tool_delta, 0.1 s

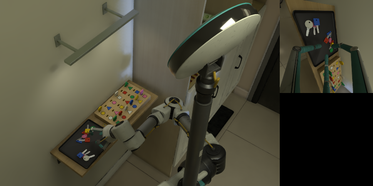R -180 1428 974, -50 77 40, -9 -50 86, 41, tips 0 -27 200, 23 14 199, -23 14 200. Base. Camera 1514, 2 74 67, 100 -3 0

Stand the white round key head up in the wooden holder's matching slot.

R542449513517489497500i500500500m500500500 B500500500
